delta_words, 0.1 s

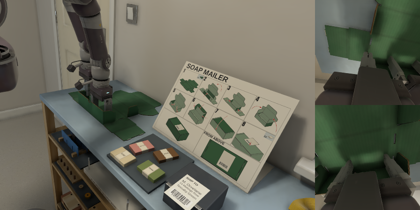R -193 465 843, 1 100 1, 68 0 -73, 94. L -276 432 958, -1 100 -1, 68 0 -73, 2. Base. Camera 479, 5 43 90, 99 -11 0

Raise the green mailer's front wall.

R left 1 down 11 near 3 ccw 1 L down 4 tipaway 0 open 32 B500500500
